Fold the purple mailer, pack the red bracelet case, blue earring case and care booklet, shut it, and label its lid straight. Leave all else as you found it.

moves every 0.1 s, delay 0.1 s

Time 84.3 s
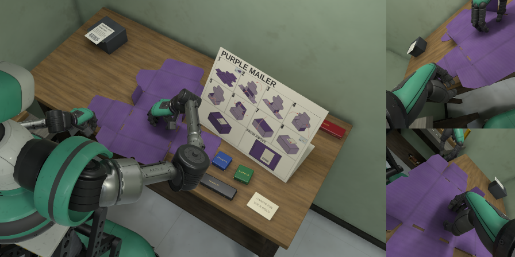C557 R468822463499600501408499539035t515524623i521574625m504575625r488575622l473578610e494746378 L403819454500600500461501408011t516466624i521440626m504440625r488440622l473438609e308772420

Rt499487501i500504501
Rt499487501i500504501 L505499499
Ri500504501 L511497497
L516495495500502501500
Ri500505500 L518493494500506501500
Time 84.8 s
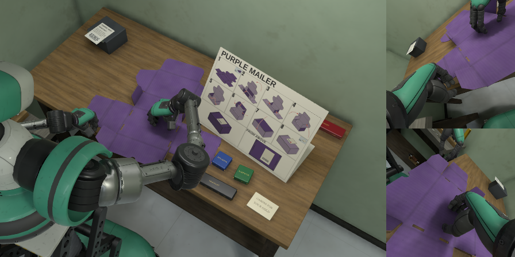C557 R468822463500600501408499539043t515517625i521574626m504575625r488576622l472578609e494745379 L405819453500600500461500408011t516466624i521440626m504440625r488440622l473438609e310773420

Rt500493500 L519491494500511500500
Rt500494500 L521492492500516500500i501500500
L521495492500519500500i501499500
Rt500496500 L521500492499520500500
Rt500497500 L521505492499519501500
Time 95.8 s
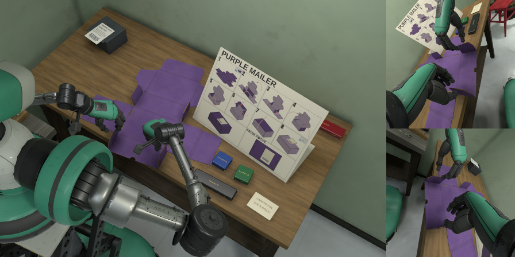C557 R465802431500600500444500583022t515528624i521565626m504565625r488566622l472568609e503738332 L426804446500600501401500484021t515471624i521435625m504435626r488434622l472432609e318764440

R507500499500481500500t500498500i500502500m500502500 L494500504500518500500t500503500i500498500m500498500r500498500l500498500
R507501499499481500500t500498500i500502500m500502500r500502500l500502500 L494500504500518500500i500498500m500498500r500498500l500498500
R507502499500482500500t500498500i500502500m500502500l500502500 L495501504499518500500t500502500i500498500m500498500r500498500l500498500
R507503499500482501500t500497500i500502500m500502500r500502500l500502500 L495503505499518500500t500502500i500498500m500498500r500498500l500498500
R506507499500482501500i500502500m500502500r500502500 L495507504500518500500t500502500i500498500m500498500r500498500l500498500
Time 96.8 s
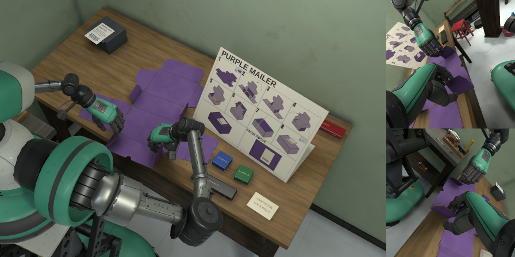C557 R470813429499600500409499542029t515525624i521569626m504569625r488569621l472571609e500746341 L421814449500600500407500536030t515475624i521427626m504432626r488431622l472429609e318758446

R500504501500500499500t501507499i500496499m500499500r500495500l501495500 Lt500493498i500505499m500501499r500505500l500504500
Rt500498500i500500501r500499500l501500500 Lt499505501i500501500m499500500r500501500l500501500
Ri500501500l500501500 Lm500499501
Rt499499501i500499500m500498500r500499500l500499500 Lt500504502i500498501m500502501r500501500l500501500
Rt500503500i500497499m500499500l500498500 Lt501494499i500503500m500502500
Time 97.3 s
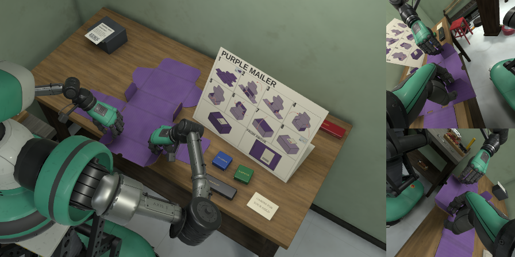C557 R470815429500600500409500542025t515527624i521567626m504567625r488567621l473569609e499748341 L421816450500600500406500535024t515472624i521433625m504433625r488433622l472431609e318759445

Rt501515496i499491498m500497499 Lt502483495i499509498m500504498
Rt501511497i500493498m500498499r500496500l500496500 Lt500501500i500502500m500501500
Rt500502500i500497500m500499500r500495500l500495500 Lt499504501m500502500r500502500l500503500
Rt500497501l500495500 Lt500501501i500501500m500501500r500505500l500506500
Rt500498501m500499500r500497500 Lt500494499i500504499r500502500l500502500
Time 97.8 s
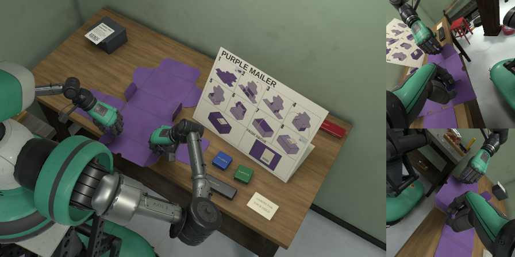C557 R470815429500600500409500542011t516537622i521560624m504565625r488561621l473563609e499748341 L421816450500600501406500535016t515468624i521436625m504437625r488436622l472434609e318759445

Ri500499500l500498500 Lt501493498i500505498m500501499
Rt500501500m500498500 Lt500497499i500503499m500501500r500503500l500503500
Ri500498500r500499500l500499500 Lt500501500
Rt500501500r500499500l500499500 Lt500501500i500501500
Rt500502500i500498500m500499500r500498500l500499500
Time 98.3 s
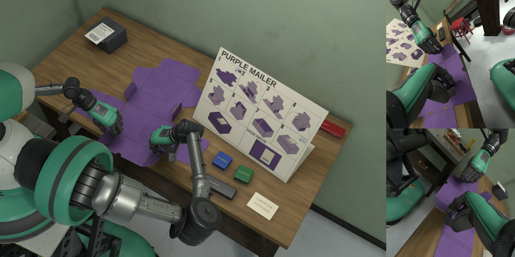C557 R470815429500600500409500542010t516536623i521560625m504563625r488559621l472561609e499748341 L421816450500600501406500535008t516462622i521439624m504438624r488441622l472439609e318759445

Rm500499500l500499500
Ri500498499m500498500l500498500
Rt500501500i500498499r500499500 Lt500500501
Rt500501500r500499500
Rt500501500i500499500m500499500l500499500
Rt500501500i500498500r500499500
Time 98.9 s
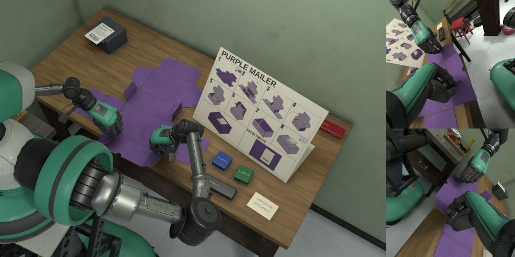C557 R470815429500600500409500542005t516539623i521557624m504561625r488556621l472558609e499748341 L421816450500600501406500535008t516462623i521439624m504438625r488442622l472440609e318759445

hold
Rt499495502i500503501m500499501r500504500l500504500
hold
hold
hold
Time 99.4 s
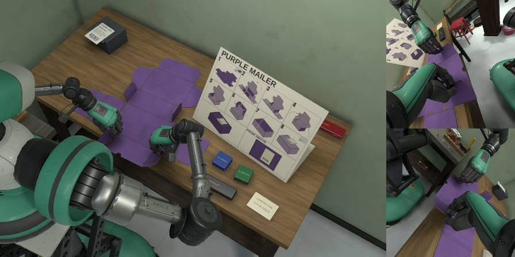C557 R470815429500600500409500542009t515535624i521559625m504560626r488559621l472561609e499748341 L421816450500600501406500535008t516462623i521439624m504438625r488442622l472440609e318759445

Rl500501500
hold
hold
Rm500500499
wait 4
Rm500500501
hold
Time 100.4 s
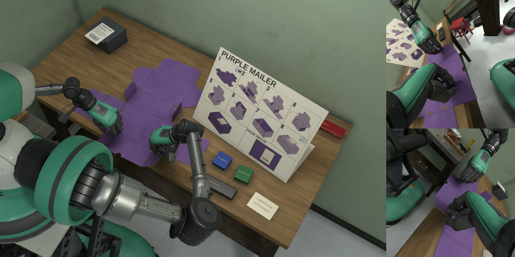C557 R470815429500600500409500542010t515534625i521560625m504560625r488560621l472562609e499748341 L421816450500600501406500535008t516462623i521439624m504438625r488442622l472440609e318759445

hold
hold
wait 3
Rm500500499
hold
hold
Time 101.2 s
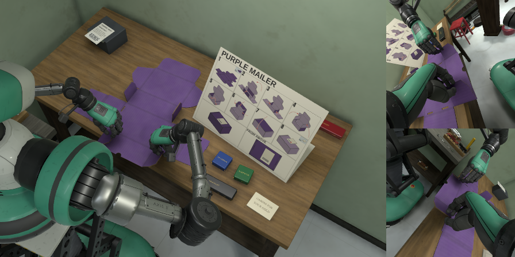C557 R470815429500600500409500542010t515534625i521560625m504560625r488560621l472562609e499748341 L421816450500600501406500535008t516462623i521439624m504438625r488442622l472440609e318759445

hold
hold
Rm500500501
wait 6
Rm500500499
hold
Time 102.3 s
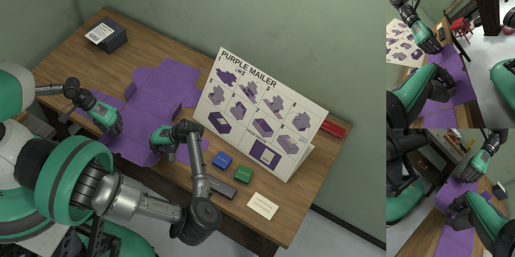C557 R470815429500600500409500542010t515534625i521560625m504560626r488560621l472562609e499748341 L421816450500600501406500535008t516462623i521439624m504438625r488442622l472440609e318759445

hold
hold
Rm500500501
hold
hold
hold
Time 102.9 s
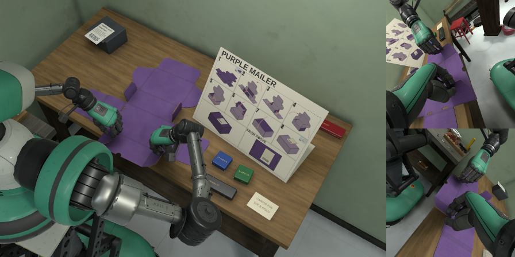C557 R470815429500600500409500542011t515534625i521560625m504560626r488560621l472562609e499748341 L421816450500600501406500535008t516462623i521439624m504438625r488442622l472440609e318759445

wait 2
Rt500502500i500497500m500497500r500498500l500497500
Rt500505498i500498499m500498499r500494500l500494500
Rt501508498i500497499m500498499
Rt500501500i500499500r499500500l501500500
Rt500498501r500502500l500502500
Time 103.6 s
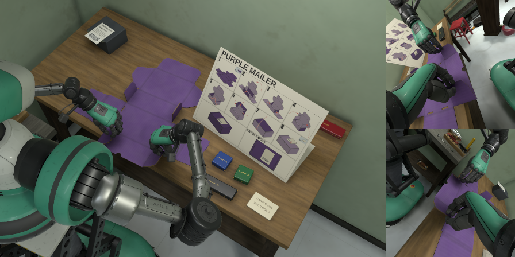C557 R470815429500600500409500542003t515539623i521557625m504558625r488555622l472557609e499748341 L421816450500600501406500535008t516462623i521439624m504438625r488442622l472440609e318759445

Rt500503499i500499500m500499500r500498500l500498500
Rt500506498i500498499m500497499r500501500l500501500
Rt500498500i500500501m500499500
Rt500496501
Rt500495501i500501500
Rt500498501
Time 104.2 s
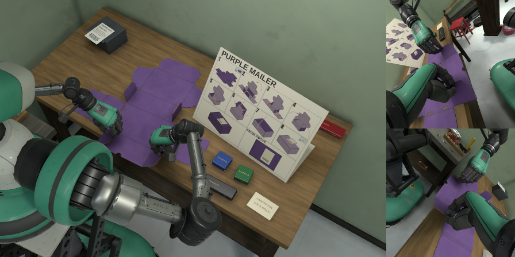C557 R470815429500600500409500542004t515538624i521557626m504557625r487557622l473559609e499748341 L421816450500600501406500535008t516462623i521439624m504438625r488442622l472440609e318759445

hold
Rt500501500
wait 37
Rt500503500i500499500m500498500r500497500l500497500
Rt500505500i500496500m500496500r500495500l500495500
Rm500495500r500495500l500495500
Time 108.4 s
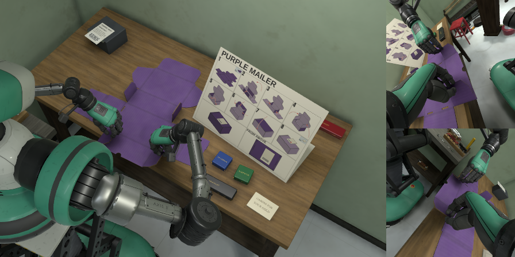C557 R470815429500600500409500542003t515538624i521556625m504556625r487556622l472558609e499748341 L421816450500600501406500535008t516462623i521439624m504438625r488442622l472440609e318759445

Ri500496500m501500500r500496500l500496500
Ri500499500m500500499r500496500l500496500
Rt501509497i500498499m500498499 Lt500499499i500502500m500501500r500502500l500501500
Rm500497499r500498500l500498500
Lt500499500i500502500
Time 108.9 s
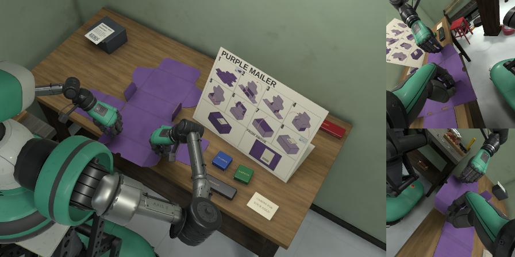C557 R470815429500600500409500542000t515542624i521553625m504554625r487549622l472551609e499748341 L421816450500600501406500535006t516461622i521440624m504439624r488443622l472440609e318759445

Rr500499500 Lt500498500i500502500
Lt500497499m500501500
Lt500499500
Lt500501500m500500501
Lm500499500
hold
Rr500503500l500502500
hold
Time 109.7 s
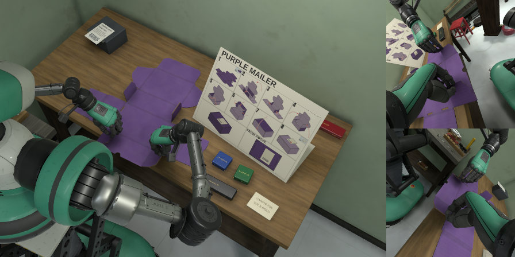C557 R470815429500600500409500542000t515543624i521554625m504552624r487548622l472551609e499748341 L421816450500600501406500535004t516460622i521442625m504440624r488443622l472441609e318759445

Rr500502500
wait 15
Rr500497500l500498500
Rr500499500l500499500
Rr500501500l500501500
hold
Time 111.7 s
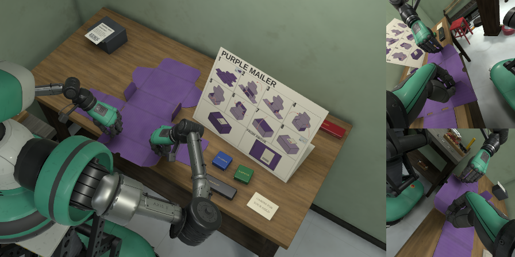C557 R470815429500600500409500542000t515543624i521554625m504552624r487549622l472551609e499748341 L421816450500600501406500535004t516460622i521442625m504440624r488443622l472441609e318759445

Rr500501500
Rr500498500l500498500
Rr501500500l501500500
Rr500498500l500498500
Rr500501500l500501500
Rr500498500l500498500
Rr500501500l500501500
Rr500499500l500499500
Rr500502500l500502500
Rr500501500
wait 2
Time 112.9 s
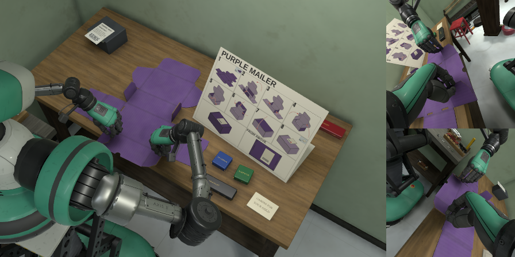C557 R470815429500600500409500542000t515543624i521554625m504552624r488551622l472553609e499748341 L421816450500600501406500535004t516460622i521442625m504440624r488443622l472441609e318759445

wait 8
R492500505 L492500505
R485500510 L485500509
R481499512t500506498i499497499 L481500512t500499500m500501500r500501500l500501500e485491503
R481499512t500507498i499496499m500499500 L481500512
R482500511t501508497i499495498 L481500512
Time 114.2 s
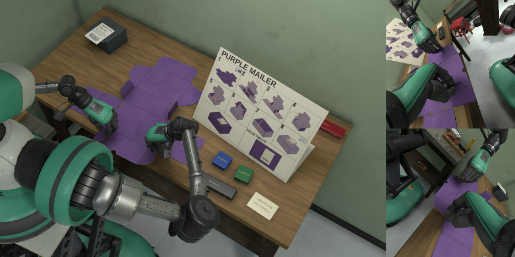C557 R465815433500600500409500542000t515544623i521554625m504552624r488551622l472553609e498750344 L416816453500600501406500535004t516460622i521442625m504440624r488444622l472441609e314757446

R482500511t501509497m500498499 L482500511
R482500511t501510496i500494498 L482501511
R482499512t502511496i500493498m500497499 L482500512
R482500511t502512495i500492497 L482500512m500501500l501501500
R481500511t502512495 L482500512i500501500
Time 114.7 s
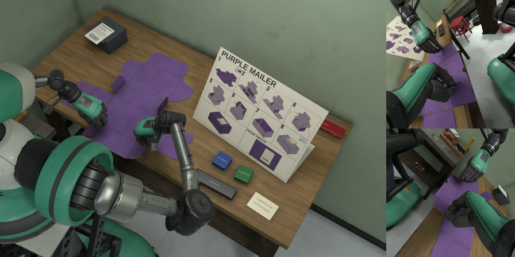C557 R456815439500600500409500542000t515545623i521554625m504552624r488551622l472553609e495755351 L406816459500600501406500535003t516459622i521442625m504440624r488444622l472442609e307753445

R482499511t502514494i499491496m500497498 L482500511
R484499510t502514494i499491496 L482500511
R490500506t502515493i499490496m501496498 L489501507
R496500503t502512495i499492497m501497499
Rt501502499i499497499m500500501
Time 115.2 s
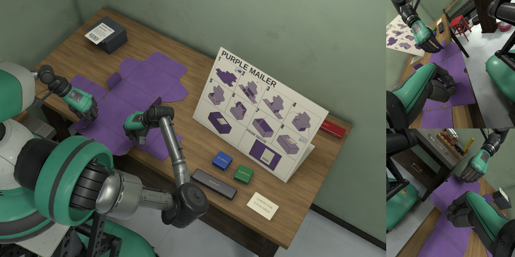C557 R447815444500600500409500542000t515546623i522554625m504551624r488551622l472553609e492758356 L398816464500600501406500535002t516459622i521443625m504441624r488444622l473443609e301750444

Rt500499500i499499500
Lt500498500i500501499r500501500
Lt500497499i500502499m500501500
Ri500498499 Lt500496499l500501500
Lt500499500i500501500
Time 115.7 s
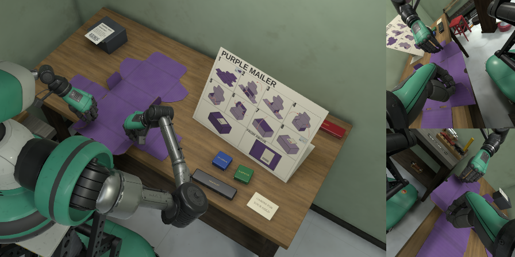C557 R447815444500600500409500542000t515544623i521554626m504551625r488551622l472553609e492758357 L398816464500600500406500535000t516458622i521444624m504442624r488445622l473443609e302750444

Lt500501500i499500500
Rt500499500i500499500m500502500r500502500l500502500 Lt500501500i500501500r500497500l500497500
Rt500495501i500502500m500504500r500505500l500505500 Lt500499500
Rt500493501i500503500m500506500r500506500l500506500 Lt500497500i500502500m500501500r500501500l500501500
Rr500505500 Lt500496499i500503499
Lt500496499
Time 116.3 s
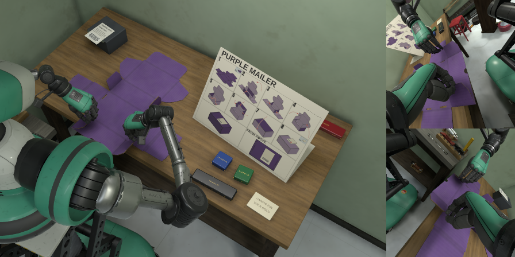C557 R447815444500600500409500542001t515539624i521555625m504555625r488555622l472558609e492758356 L398816464500600501406500535000t516457622i521444624m504443624r488443622l473442609e302750445

Rt500496500i500503500m500503500r500504500l500503500
Ri500503500 Lt500501500i499500500m500499500r500499500l500498500
Lt500507502i500497501m500498501r500496500l500495500
Lt500510502i500496501m500497501r500494500l500494500
Rt501497500i500504500m500503500r500503500l500503500 Lt500511502i500494501m500495501r500493500l500494500
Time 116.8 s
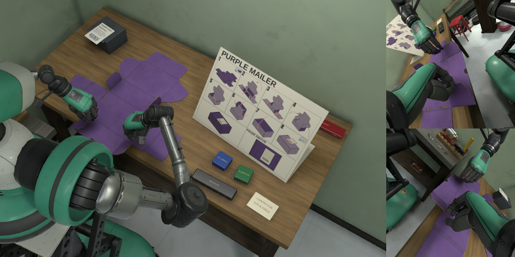C557 R447815444500600500409500542011t514534624i521559625m504560625r488560622l472562609e492758356 L398816464500600500406500535000t515458622i521444624m504443624r488444622l473442609e302750445

Ri500504500 Lm500494501l500495500
Ri500504500 Li500497500l500497500
Lm500497500
Rt500497500i500505500m500503500r500503500l500503500 Lt500503500i500497500m500495500r500497500l500497500
Ri500505501 Lt500503500i500497500m500497500
